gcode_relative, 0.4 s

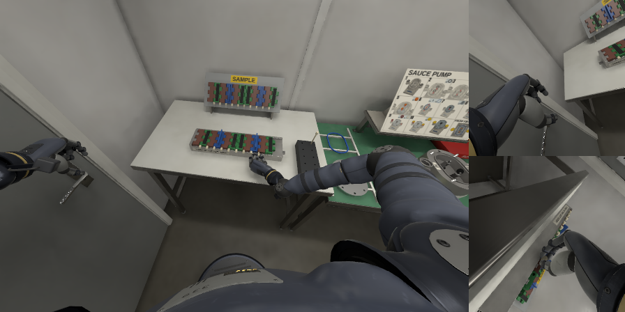R 571 -227 48, 93 -34 -13, 32 93 -17, 4, tips 16 38 125, 25 56 126, 6 57 126, -10 43 57, -22 42 52. L 479 375 287, 26 0 -97, -97 0 -26, 29, tips 15 -17 125, 15 -77 125, 6 -44 74, -10 -40 66, -22 -39 60. Base. Head -11 52. Camera 124 -14 665, 60 -12 -79, -19 -98 0

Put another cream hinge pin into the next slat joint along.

T1 G91 G1 X0.0 Y0.0 Z0.0 A0.0 B0.0 C0.0 S19.9
T1 M100 (thumb) -0.1 -9.4 0.1
T1 M100 (index) 0.3 11.9 0.4
T1 M100 (middle) -0.4 10.5 0.2
T1 M100 (ring) 0.3 -1.5 3.7
T1 M100 (little) -0.3 0.0 1.7
